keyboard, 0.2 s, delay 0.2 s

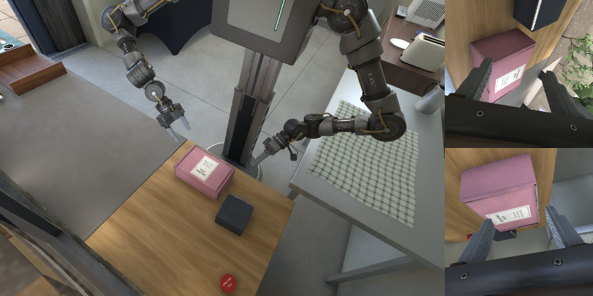R -93 729 630, 52 79 -33, 53 1 85, 70. L 222 731 499, -67 63 -41, -35 -74 -57, 70. Base. Camera 895, 9 79 61, 99 -11 0

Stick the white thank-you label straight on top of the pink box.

-
